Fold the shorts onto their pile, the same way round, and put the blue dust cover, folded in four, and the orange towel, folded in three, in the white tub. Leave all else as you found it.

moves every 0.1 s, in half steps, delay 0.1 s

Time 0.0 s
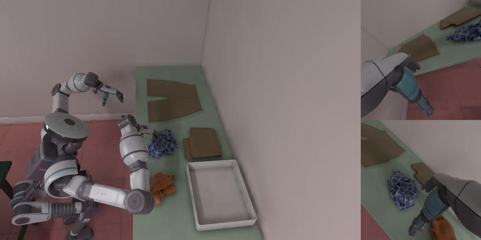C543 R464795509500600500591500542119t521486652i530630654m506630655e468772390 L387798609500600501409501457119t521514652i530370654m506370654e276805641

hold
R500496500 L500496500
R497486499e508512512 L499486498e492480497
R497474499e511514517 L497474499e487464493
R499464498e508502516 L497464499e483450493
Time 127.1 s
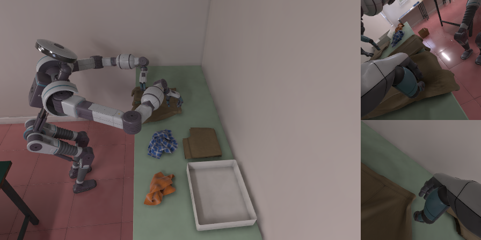C543 R507814627500600500598500521052t521522653i530594655m506594654e442757512 L433836710500600501487499599002t523448648i529428651m506424652e324792744

L499500503t500493498i500508498m500504500
L499500503t500491497i500510497m500504499
L500500504t501490497i500511497m500504500
Lm500503500
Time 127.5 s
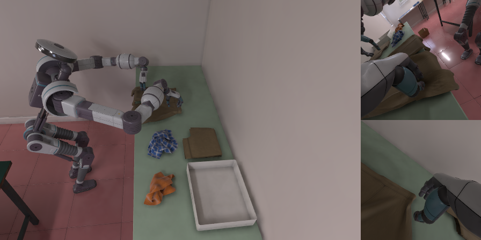C543 R507814627500600500598500521052t521522653i530594655m506594654e442757512 L433836711500600501487499599000t523447649i530428652m506429651e324792744

L501500502t501489496i500512496m500503500
Lt501488496i499513496
L499500503m500503500
Lt501487495m500502499
Lt501486495i500515495m500503499
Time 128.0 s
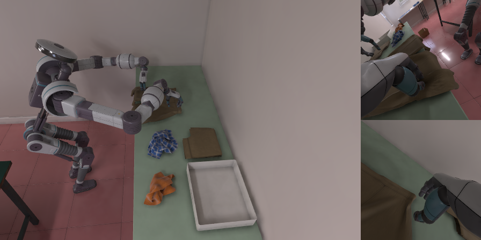C543 R507814627500600500598500521052t521522653i530594655m506594654e442757512 L433836711500600501487499599000t523447650i529428654m506432652e324792744

hold
hold
Lt501485494m500502499
hold
Lm501503500
hold
Lt501484494i499516494
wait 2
Lt501483493i499517494m500503498
hold
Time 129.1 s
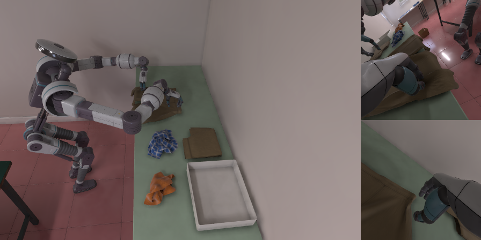C543 R507814627500600500598500521052t521522653i530594655m506594654e442757512 L433836712500600501487499599000t523447651i529429655m506434652e324792744

L501500502
L500492504497500499500
L501480506493500499500m500503499
L499468512490500498500e499488507
L498462514488500499500
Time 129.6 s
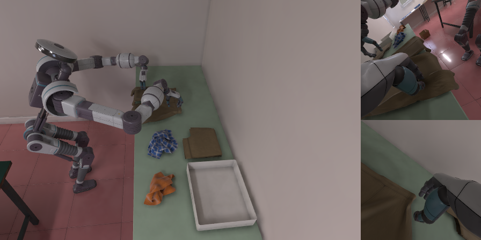C543 R507814627500600500598500521052t521522653i530594655m506594654e442757512 L433833712501600497487503599000t523447651i529429655m506434652e324792744

L497464521486500498500
L499470525481502498500
L499480530479500497500
L498492532479500497500
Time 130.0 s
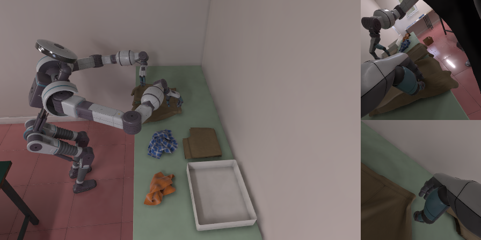C543 R507814627500600500598500521052t521522653i530594655m506594654e442757512 L432825717502599485488515598000t523447651i529429655m506434652e323790745

L498498537477500498500
L497498539477500498500
L498500541476500496500
L499502543478500496500
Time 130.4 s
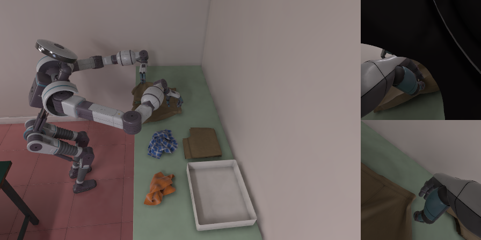C543 R507814627500600500598500521052t521522653i530594655m506594654e442757512 L432824724504595468488532594000t523447651i529429655m506434652e324793744

L498512541479500497500e515504490
L497520539477500498500e521504487
L498528537479500499500
L499530534483500497500
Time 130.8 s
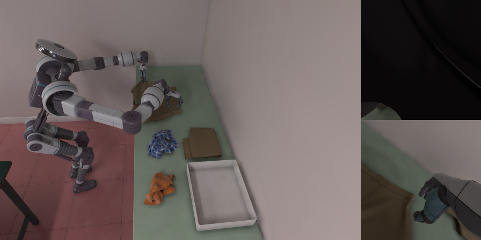C543 R507814627500600500598500521052t521522653i530594655m506594654e442757512 L432827732506587451490549586000t523447651i529429655m506434652e327794742

L499526525486500498500
L498520519491500500500
L500510509
L500502504m500504498
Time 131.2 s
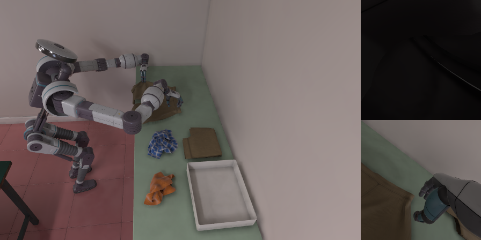C543 R507814627500600500598500521052t521522653i530594655m506594654e442757512 L432832736507582443490558581000t523447651i529429655m506434653e333796738

hold
hold
hold
hold
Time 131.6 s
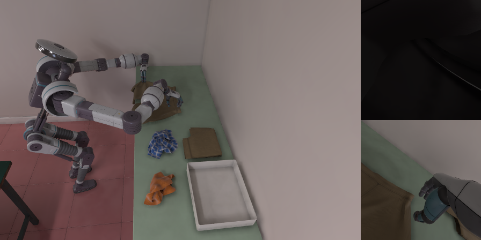C543 R507814627500600500598500521052t521522653i530594655m506594654e442757512 L431832737507582443490557582000t523447651i529429655m506434653e333796738

hold
hold
hold
L499500503
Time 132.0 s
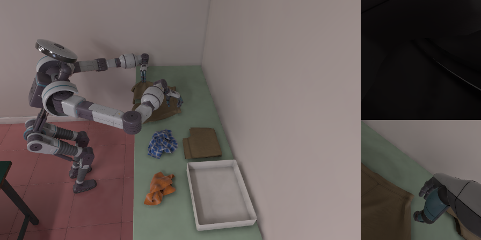C543 R507814627500600500598500521052t521522653i530594655m506594654e442757512 L431832737507582443490557582000t523447651i529429655m506434653e333796738

Lt501486495i500515495m500502499
L499500503t500497499i500506497m500497500
L500500504t499506502i501501500m500495502
L500500504t499512502i500496500m500491502
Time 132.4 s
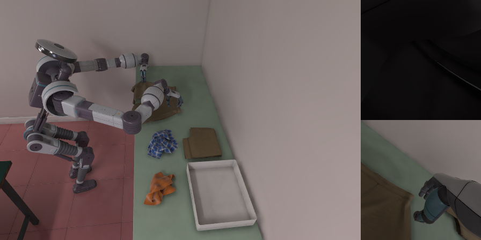C543 R507814627500600500598500521052t521522653i530594655m506594654e442757512 L431832737507582443490557582000t523448651i529429655m506433653e334795738

L499500503t499510502i500498500m500495501
L499500503t499508501i500495500m500495500
L500500504t500507500i500494500m500494500
Lt500505500
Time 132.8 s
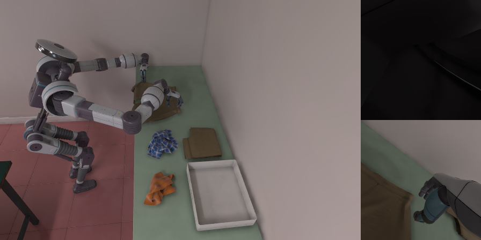C543 R507814627500600500598500521052t521522653i530594655m506594654e442757512 L431832738507582443490557582014t521460653i530425655m506425654e334795738

hold
hold
hold
hold
L498488510502498499500t500502500i500498500m500499500
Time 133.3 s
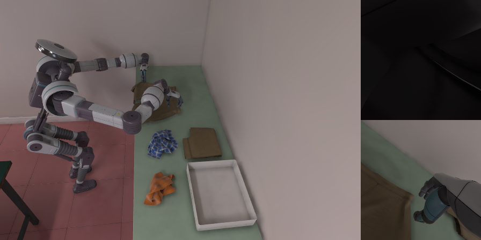C543 R507814627500600500598500521052t521522653i530594655m506594654e442757512 L431832738507582443490557582022t521463653i530421655m506420654e334795738

L498476519505496502500t500501500
L496462524510496502500t500504500i500496500m500496500
L496456522514492502500t500501500i500499500m500499500
L497452508515484504500t500504500i500496500m500496500
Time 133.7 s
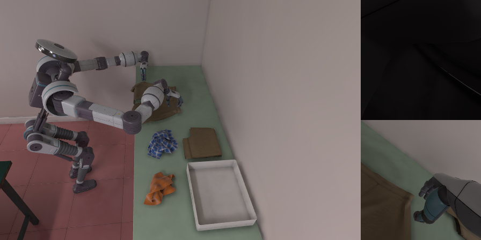C543 R507814627500600500598500521052t521522653i530594655m506594654e442757512 L431827742507584447488554584026t521465653i530419655m506419654e333792740

L499454489514478506500t500501500i500499500m500499500e435488535
L500454473513474507500t500504500i500497500m500496500
L500456460513472507500t500501500i500499500m500499500
L501460448514472506500t500503500i500497500m500497500
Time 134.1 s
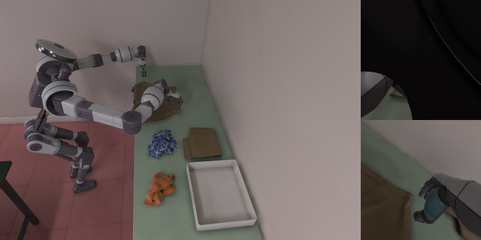C543 R507814627500600500598500521052t521522653i530594655m506594654e442757512 L431817741510590459473543586032t521468653i530416655m506416654e321789747

L502460441514472506500t500501500i500499500m500499500
L503462436512474505500t500503500i500497500m500497500
L503468431512474505500t501501500i500499500m500499500e460482518
L504474428514472506500t501504500i500497500m500497500
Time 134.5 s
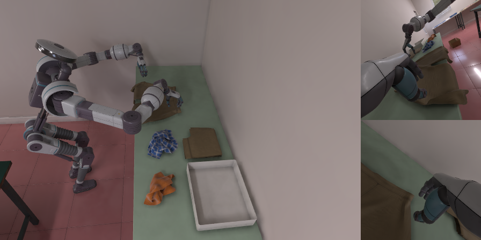C543 R507814627500600500598500521052t521522653i530594655m506594654e442757512 L432809730513595472454531583037t521470653i530413655m506413654e309787752

L503476431514472506500t500501500i500499500m500499500
L503482431512474505500t500503500i500497500m500497500
L503488434510472506500t500501500i500499500m500499500
L503492434506472508500t500502500i500498500m500498500
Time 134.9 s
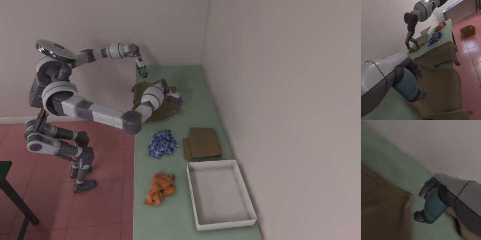C543 R507814627500600500598500521052t521522653i530594655m506594654e442757512 L432804716512598485436519575042t521473653i530411655m506411654e304783754

L503492434504470509500e502480504
L501492430506470508500t500502500i500498500e508478503
L500492428505472506500i500499500m500499500e516482501
L499496427504472507500t500502500i500499500m500499500
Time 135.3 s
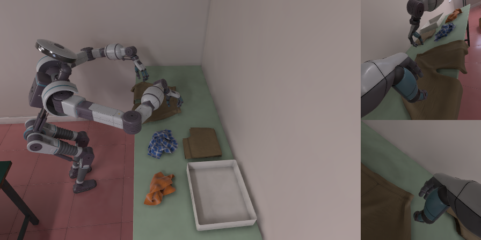C543 R507814627500600500598500521052t521522653i530594655m506594654e442757512 L433802702508599493420511559046t521475653i530409655m506409655e305778755

L499496427504470509500m500499500
L498496429506472508500i500499500m500499500
L499498436505476506500
L499498449503482505500
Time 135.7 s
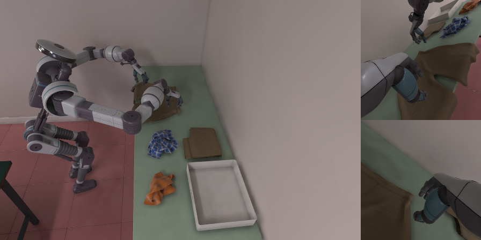C543 R507814627500600500598500521052t521522653i530594655m506594654e442757512 L432801686503600498409503540048t521476653i530408655m506408655e311776754

L500500464502488504500
L500500482501492502500
L499500494
hold
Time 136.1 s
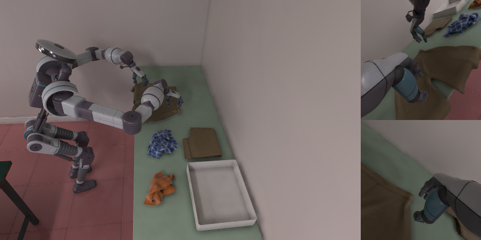C543 R507814627500600500598500521052t521522653i530594655m506594654e442757512 L432801678501600500405500530049t521476653i530407655m506407655e317776752

hold
L495508503499498498500
L488518504498494496500t500499500i500501500m500501500
R500500500 L479526506499490494500
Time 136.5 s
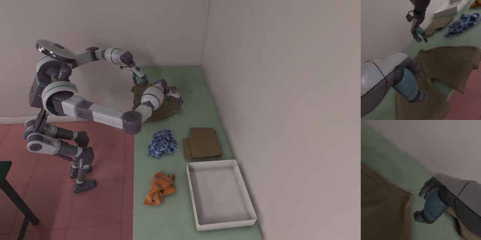C543 R507814627500600500598500521052t521522653i530594655m506594654e442757512 L432802678501600500404501530049t521476653i530407655m506407655e317776752

L474532511500486491500t500498500i500502500m500502500
L471538514499482489500t500497500i500502500e445514512
L470542515499482489500t500499500i500502500m500502500
L469542518499482489500t500498500i500502500
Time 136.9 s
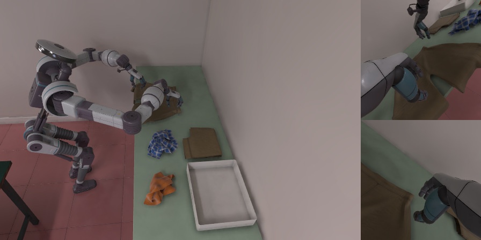C543 R507814627500600500598500521052t521522653i530594655m506594654e442757512 L427809680507600500402507520045t521474653i530409655m506409655e307780754

L471542519499480489500t500499500m500502500
L473540522498480487500t500497500i500502500
L474540524498480487500t500499500
L477538525499482489500t500498500i500502500m500501500
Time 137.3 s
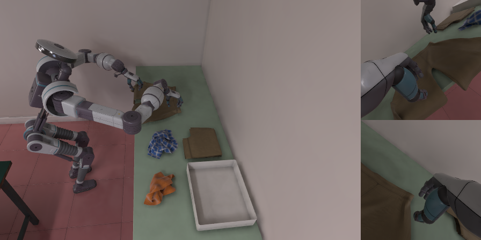C543 R507814627500600500598500521052t521522653i530594655m506594654e442757512 L421817685516599500401516505041t521473653i530411655m506411655e295785755

L479536524499482489500t500494499i500504499m500503499
L480536528500484491500t500499500i500501500m500501500
L481536530501488493500m500501500
L483538533500492496500
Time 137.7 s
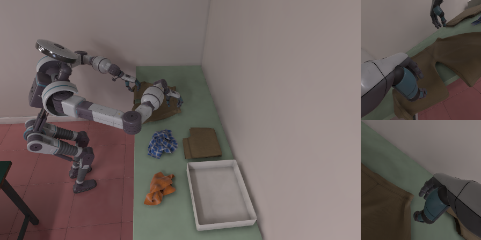C543 R507814627500600500598500521052t521522653i530594655m506594654e442757512 L417825690524597502403524492034t522469653i530415654m506413654e284789755

L485540537e459494503
L486536538
L487528540
L490518543
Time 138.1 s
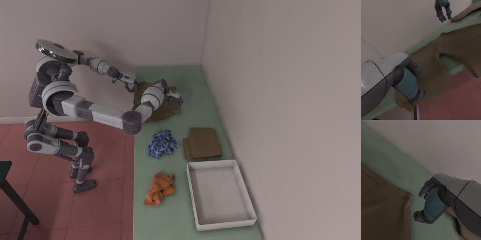C543 R507814627500600500598500521052t521522653i530594655m506594654e442757512 L414833698526597503404526488037t521470653i530414655m506413654e275789755

L492508547
L493502548
L494500550
L495500552
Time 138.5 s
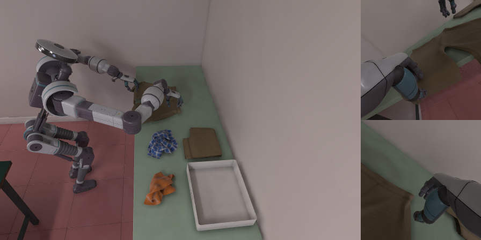C543 R507814627500600500598500521052t521522653i530594655m506594654e442757512 L412836708525597503404526489037t521471653i530414655m506413654e269786756

L493500553
L493500553e478472505
L493500553
L494500555
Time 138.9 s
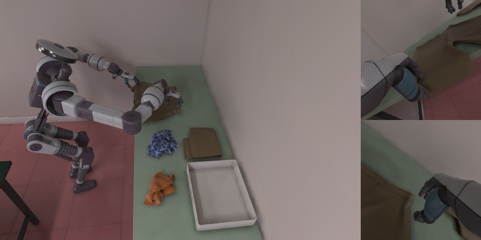C543 R507814627500600500598500521052t521522653i530594655m506594654e442757512 L410836719525597503404525489037t521471653i530414655m506413654e263781757

L494500555
L495500556
L493500557
L491500558
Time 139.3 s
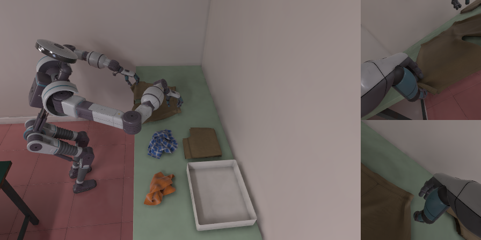C543 R507814627500600500598500521052t521522653i530594655m506594654e442757512 L409836731525597503404525489037t521471653i530414655m506413654e259777757

L493500557
L494500550
L495500543
L499492534
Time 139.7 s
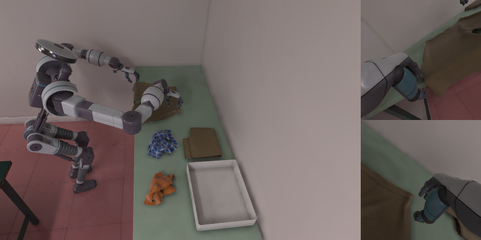C543 R507814627500600500598500521052t521522653i530594655m506594654e442757512 L407836743525597503404525489037t521471653i530414655m506413654e256774757

L504478525
L510460520
L515448517
L517448512e512484505
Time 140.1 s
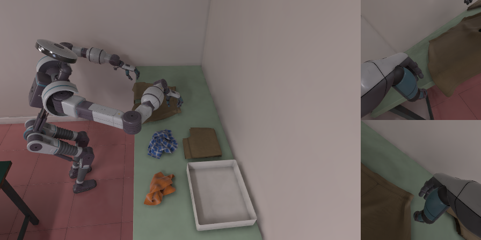C543 R507814627500600500598500521052t521522653i530594655m506594654e442757512 L408831749525597503404525489037t521471653i530414655m506413654e255772757

L516454505501502502500
L514460497500502504500
L513466489501502506500
L512468483499504507500
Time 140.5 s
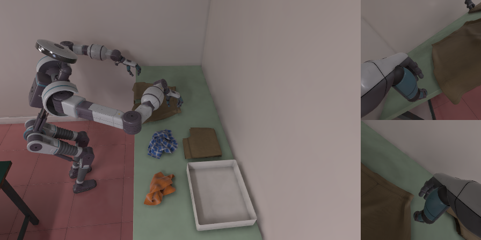C543 R507814627500600500598500521052t521522653i530594655m506594654e442757512 L411821750524597502403524490037t521471653i530414655m506413654e259769758

L513468478499504507500
L514470470499504507500
L515472463499504507500
L513476455499504507500
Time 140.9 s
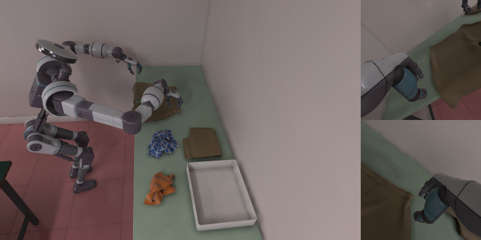C543 R507814627500600500598500521052t521522653i530594655m506594654e442757512 L414814746519598501402519492037t521471653i530414655m506413654e264769759

L514476448499504507500
L516478443499502507500
L516482438499502507500e544496503
L514486435501504506500
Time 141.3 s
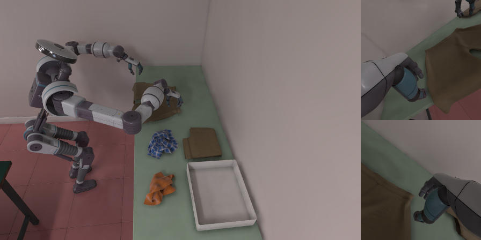C543 R507814627500600500598500521052t521522653i530594655m506594654e442757512 L416809735514599500401514494037t521471653i530414655m506413654e272770760

L512488438501504506500
L508492449
L506496463499502503500
L502498481
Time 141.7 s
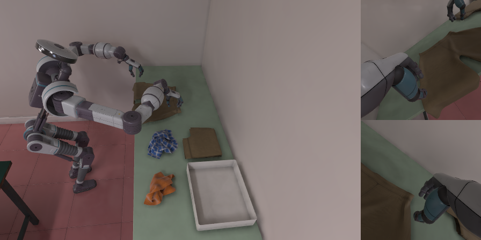C543 R507814627500600500598500521052t521522653i530594655m506594654e442757512 L419807722510600501401510497037t521471653i530414655m506413654e280770760

hold
L500500500
hold
L501500497t500501500i500499500m500499500
R503500501500496500500 L504500485501504502500
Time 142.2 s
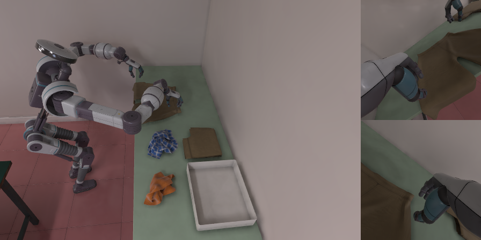C543 R507814627500600500598500521052t521522653i530594655m506594654e442757512 L419806719509600500400509497037t521471653i530414655m506413654e281770760

R503500501500490500500 L507500470501510502500t500501500i500499500m500499500
R504502500501484502500 L510500453501516502500t500501500i500499500m500499500
R505502502501480502500 L512500440499520503500t500502500i500498500m500498500
R506502504502476499500e496496488 L515500428499522503500e547504495
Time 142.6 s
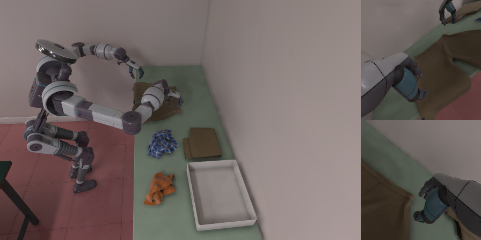C543 R507814627499600500596501527052t521522653i530594655m506594654e442758511 L420807713508600500400508504039t521472653i530412655m506412654e285771759

R504502504502474499500 L517500422502524504500e553502494
R506500504502474499500 L517498418502526504500t500502500i500499500m500499500e556506492
R506502504500474500500 L516500416500528504500i500499500m500499500e558506491
R508504503500474500500 L515500419499528503500t500502500i500498500m500498500
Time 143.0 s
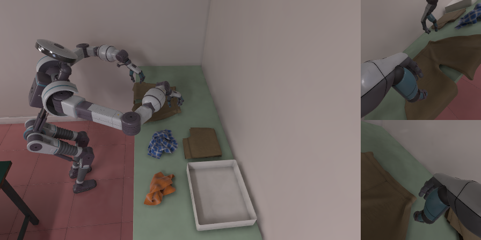C543 R508814628500600500589500545052t521522653i530594655m506594654e441757509 L424806697505600500403505522043t521473653i530411655m506410654e296772758

R506504504500474500500 L515500419499526503500
R506504504502474499500 L514500417500526504500t500502500i500498500m500498500
R506502504503472501500 L514500417502526504500
R506504504501472502500 L512500418501526502500t501502500i500498500m500498500
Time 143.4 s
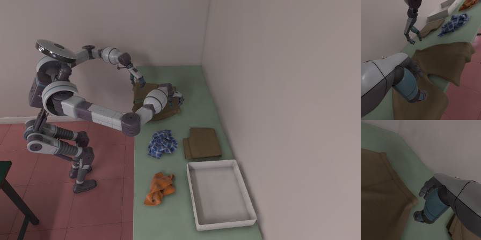C543 R510815629500600500579500562052t521522653i530594655m506594654e441758508 L427806679503600500409502541047t521475653i530408655m506408654e310774755

R506504504500474500500 L513500419499526503500i500499500m500499500e563502478
R505504506502474499500 L511500420499528503500t500502500i500498500m500498500e563498475
R504504504502474499500 L511500419499528503500
R504506504500474500500 L511504419501528502500t500501500
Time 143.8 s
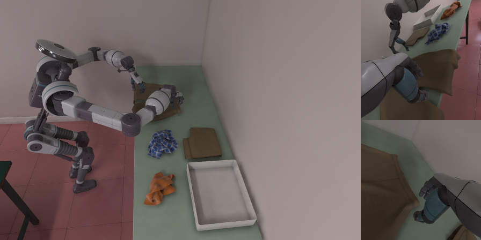C543 R511816630500600500564500577052t521522653i530594655m506594654e441759509 L429806661500600500419500559050t521477653i530407655m506406654e324775750

R504506504500476500500 L511506419500528500500
R505506506501476502500 L511510419497528499500
R505506506501476502500 L509514419498528501500e558510464
R505506506500476500500e507502519 L509518419500528500500
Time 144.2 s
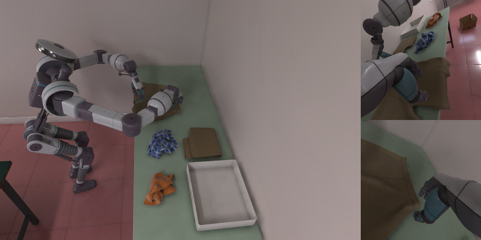C543 R512817631500600500549500587052t521522653i530594655m506594654e441761511 L432808643500600500433500575052t521478653i530406655m506405654e338778742

R504506504500476500500 L509520419499528498500
R505506506500476500500 L509522419499528498500
R504508507500476500500 L508524422500526500500
R505508506500476500500 L507528420500526500500
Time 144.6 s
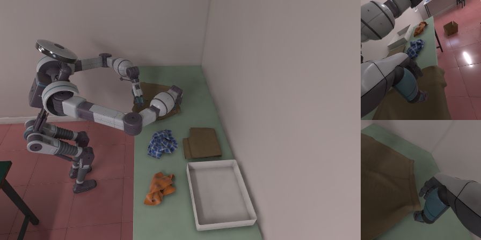C543 R513819632499600500532500595052t521522653i530594655m506594654e443763515 L433812625500600500451500587052t521478653i530406655m506405654e350781733

R504508504500476500500 L508530422498528501500e550516448
R504510507500476500500 L506528428498526501500
R503508505500480500500 L506524436499522498500
R502506504500486500500 L503520449499518498500
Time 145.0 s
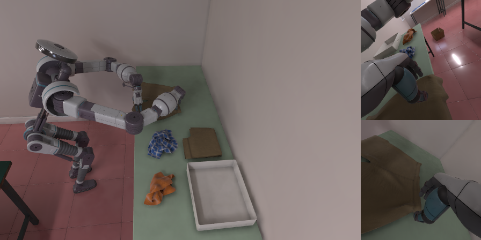C543 R514820634500600500514500599052t521522653i530594655m506594654e444766520 L435818609499600500469499595052t521478653i530406655m506405654e361784721

R502502504500490500500 L502512463500512500500
R501500502500494500500 L502506481500506500500
hold
hold
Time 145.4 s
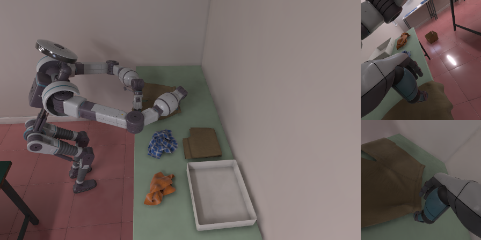C543 R514821634499600500505500600052t521522653i530594655m506594654e444767523 L436821600499600501479499598052t521478653i530406655m506405654e367787714

hold
R500510500 L499508498
R500520500 L498520496
R498534501 L500532496
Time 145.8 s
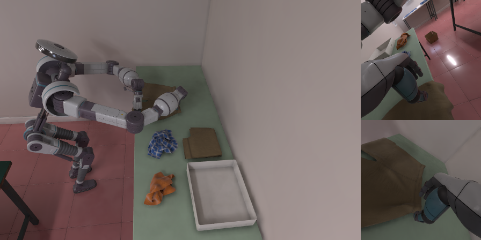C543 R514822634500600500505500600052t521522653i530594655m506594654e444767523 L436822600500600500479500598052t521478653i530406655m506405654e366787714

R498542501e499510503 L502538495e495516498
R498546501497500499500 L501542493499500498500e494518496
R499540503 L501540493e494520496
R496536502 L499532494e496518496
